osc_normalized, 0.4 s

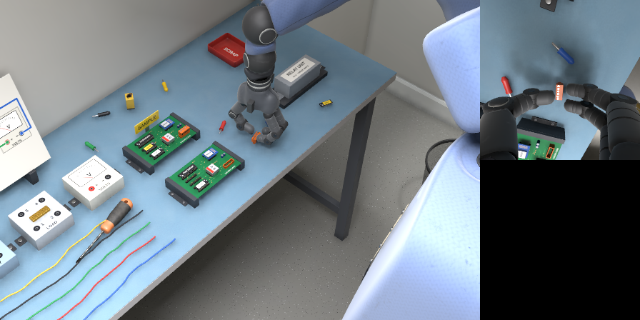R 718 -296 25, 1 0 -100, -97 -23 -1, 16, tips 0 -20 158, 15 18 160, -15 18 160. Base. Camera -119 744 1373, 44 -51 -74, -75 -66 1

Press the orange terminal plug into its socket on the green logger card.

[0.004, -0.003, -0.034, 0.000, 0.000, 0.000, 0.78, 0.000, -0.012, 0.005, 0.000, 0.008, 0.006, 0.000, 0.015, 0.006, 0.000, 0.000, 0.000]
